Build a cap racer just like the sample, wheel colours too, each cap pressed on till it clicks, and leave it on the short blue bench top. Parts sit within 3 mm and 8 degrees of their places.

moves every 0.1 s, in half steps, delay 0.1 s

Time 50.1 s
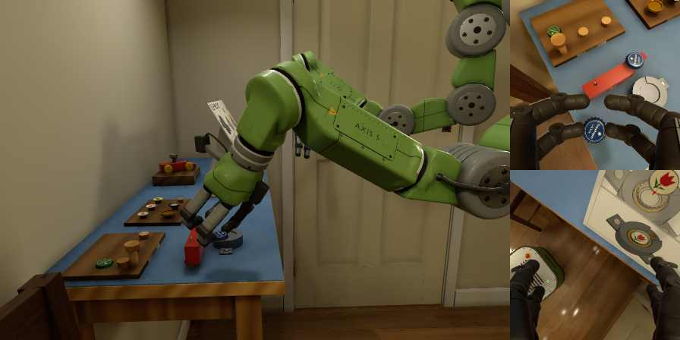C513 R522541497475595484440498580126t518426647i518574647m482574647r482426647e597521480 L479553377453584528552500586014t518517629i518487628m482481630r482519630e578531366

L448500532
L446500532500498500500
L460504524
L477504514
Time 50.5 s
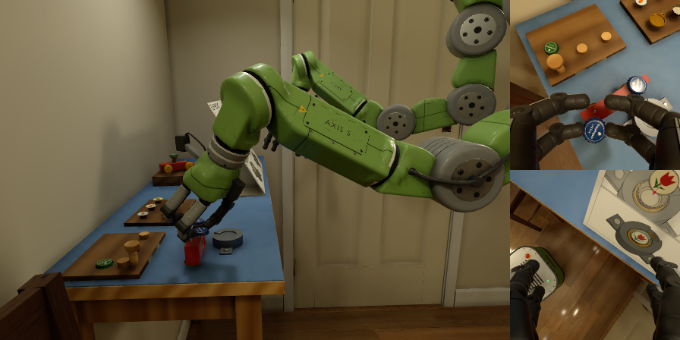C513 R522541497475595484440498580126t518426647i518574647m482574647r482426647e597521480 L468553384454584528551500586014t518517629i518487628m482481630r482519630e568528368

L493508505
L502510502
L504510501
L502508500
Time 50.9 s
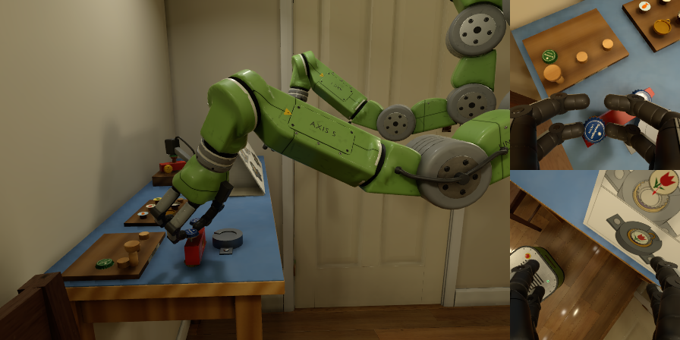C513 R522541497475595484440498580126t518426647i518574647m482574647r482426647e597521480 L466556385453584528551500586014t518517629i518487628m482481630r482519630e568528368

hold
L502502498
hold
hold
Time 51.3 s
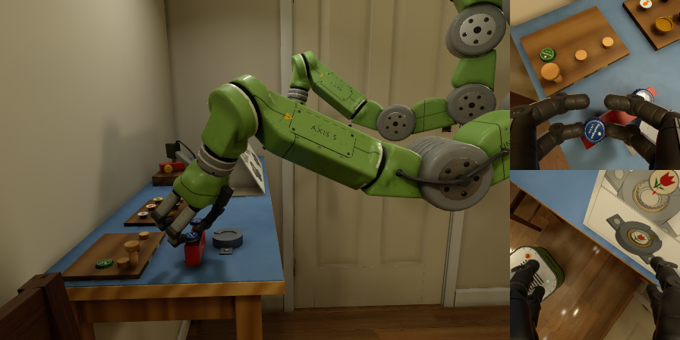C513 R522541497475595484440498580126t518426647i518574647m482574647r482426647e597521480 L466557385453584528551500586014t518517629i518487628m482481630r482519630e568529368

L502498500
hold
L500500500t500501500i500499500m500504498r500496498
L500502502t500504501i500494501m500500499r500500499
L500502502t500508502i500489502m500495500r500505500
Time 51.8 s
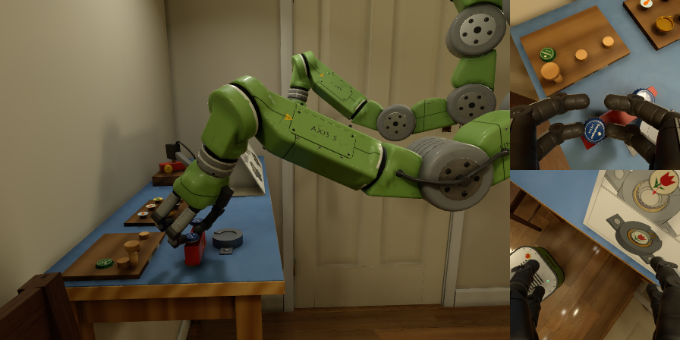C513 R522541497475595484440498580126t518426647i518574647m482574647r482426647e597521480 L466557385453584528551500586017t518518629i518485629m482481630r482519630e568529368

Lt500509502i500488502m500493501r500507501
Lt500506501i500492501m500493501r500507501
Lm500496500r500504500
Lm500499500r500501500
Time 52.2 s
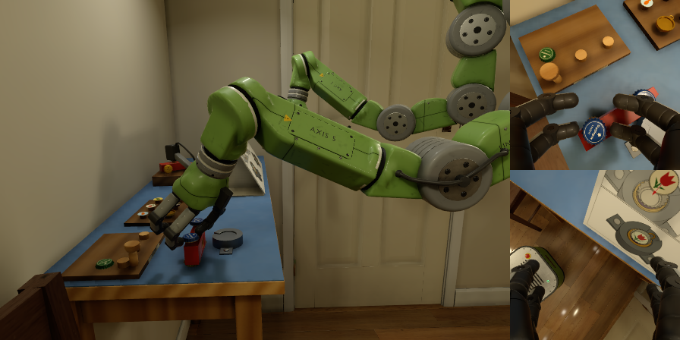C513 R522541497475595484440498580126t518426647i518574647m482574647r482426647e597521480 L465557385453584528551500586037t518526631i518474630m482473631r482526631e568529368

L502494498500496500500
L500486498500490498500
L502482498498484498500t500493500i500505500m500505500r500495500e497500506
L502486498498482498500t500488500i500511500m500510500r500490500e499502506
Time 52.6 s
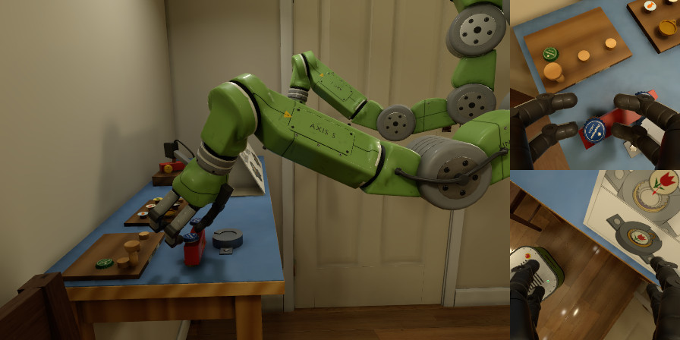C513 R522541497475595484440498580126t518426647i518574647m482574647r482426647e597521480 L465555385452584524545500589035t518525631i518474630m482475630r482525631e568528369

L504492499500484498500t500498499i500503499m500503499r500497499e503500507
L505492497500486500500t500494496i500512494m500512494r500488494e503498505
L507494497498486500500t500501500i500503500m500503500r500497500e503500505
L507494497498486498500t500499501i500503502m500503502r500497502
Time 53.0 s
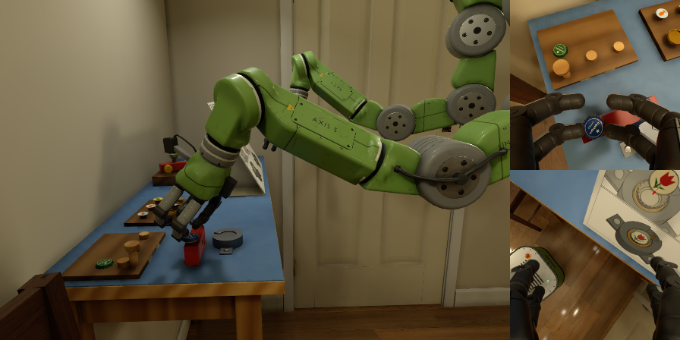C513 R522541497475595484440498580126t518426647i518574647m482574647r482426647e597521480 L466554384451585518535500594016t518517629i518485628m482485627r482515628e569529370

L506496499500486498500t500499502i500500503m500501503r500500503
L505496497500486498500t500496501
L505496497498486498500t500492496i500512494m500512494r500488494
L507496497498486500500t500499500i500501500m500501500r500499500
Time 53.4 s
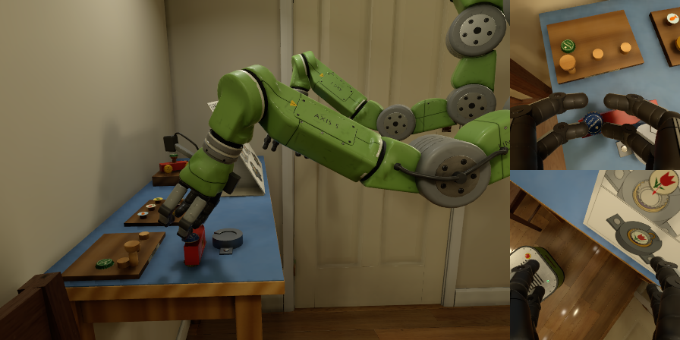C513 R522541497475595484440498580126t518426647i518574647m482574647r482426647e597521480 L467553384450586513525500597010t518514630i518488629m482488629r482513629e569528371

L506498499500488500500t500501501m500498501
L507496497500488498500
L507494497498486498500
L504496499498486500500
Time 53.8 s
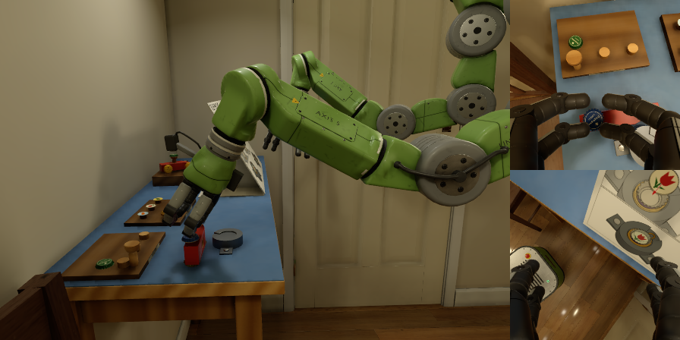C513 R522541497475595484440498580126t518426647i518574647m482574647r482426647e597521480 L467553383450586509516500599012t518514631i518487630m482487630r482514630e570528371

L504498499500490500500
hold
hold
Lt500497500i500502500m500502500r500498500
Lt500498499i500502499m500502499r500498499
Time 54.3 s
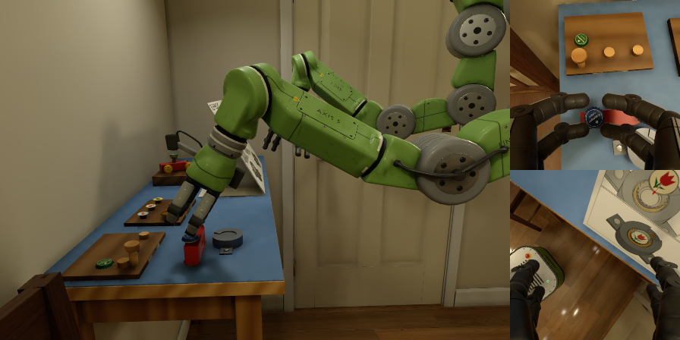C513 R522541497475595484440498580126t518426647i518574647m482574647r482426647e597521480 L468553383450586505510500599012t518515631i518486630m482486630r482514630e570528372

Lt500492496i500512494m500512494r500488494
L502498500t500497500i500503500m500503500r500497500
Lt500495498i500507497m500507497r500493497
Lt500502502i500497503m500497503r500502503
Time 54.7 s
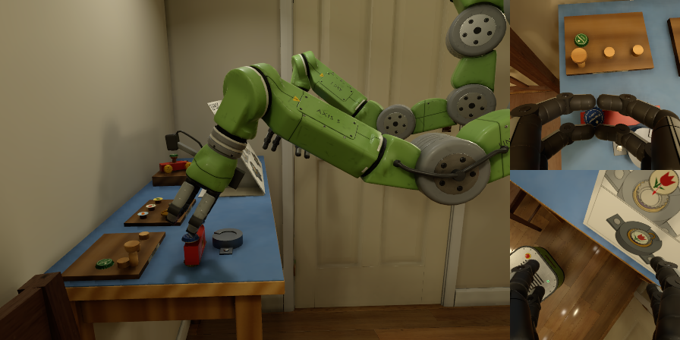C513 R522541497475595484440498580126t518426647i518574647m482574647r482426647e597521480 L468553383450586505511500599000t518509629i518493628m482493628r482508628e570528372

Lt500501501
hold
Lt500500501m500499501
hold
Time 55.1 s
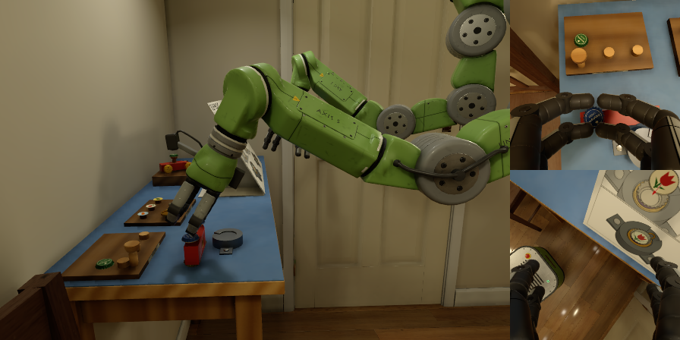C513 R522541497475595484440498580126t518426647i518574647m482574647r482426647e597521480 L468553383450586505511500599003t518509631i518491630m482490630r482509631e570528372

hold
L492508501
L482516501
L486518500
L496516499500500500500
